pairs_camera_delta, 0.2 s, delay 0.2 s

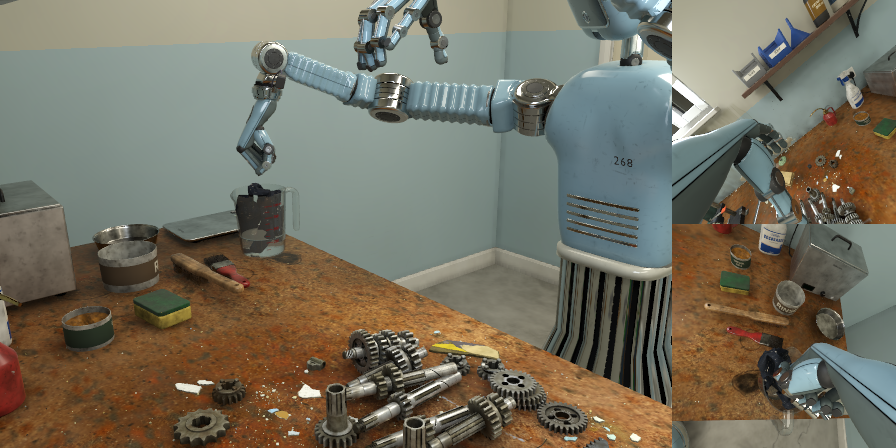R -135 -113 1363, 66 69 29, -74 66 12, 0, tips 40 108 92, 20 63 74, 6 62 70, -10 58 63, -22 57 57. L 94 -227 838, 3 95 30, 81 -20 56, 108, tips 16 -23 126, 25 -155 127, 6 -155 127, -11 -156 122, -28 -156 103. Camera 1332, -3 -95 -30

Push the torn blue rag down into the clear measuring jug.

R: position x=+0 y=+35 z=+11 rotation rx=-0.1 ry=+0.0 rz=+0.1 thumb thumb_x=-2 thumb_y=-2 thumb_z=-1 index index_x=+0 index_y=+3 index_z=-3 middle middle_x=+0 middle_y=+1 middle_z=-1 ring ring_x=+0 ring_y=+0 ring_z=+0 little little_x=+1 little_y=+0 little_z=-1
